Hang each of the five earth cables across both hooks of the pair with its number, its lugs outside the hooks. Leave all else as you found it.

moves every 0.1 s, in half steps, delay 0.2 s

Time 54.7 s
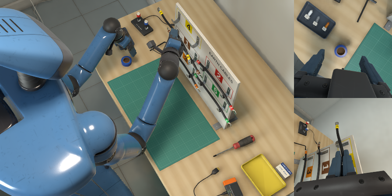C560 R521852534512523597533407518008e481887424 L467919562519596519577497436094e409893494

hold
hold
hold
hold
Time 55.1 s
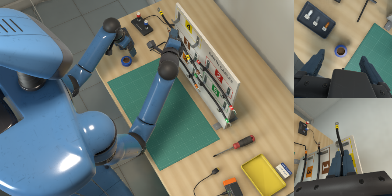C560 R521852534512523597533407518008e481887424 L467919562519596519577497436094e409893494

hold
R514496507504498501500
R529494515507496505500
R538494518511496506500
R539494521511496506500
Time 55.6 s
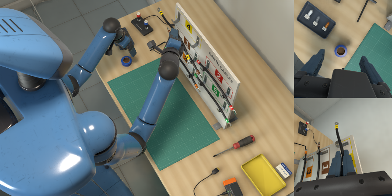C560 R522851535511522597533407518008e481886424 L467919562519596519577497436094e409893494

R536496519508498503500
R527500514
R516512508
R508522503
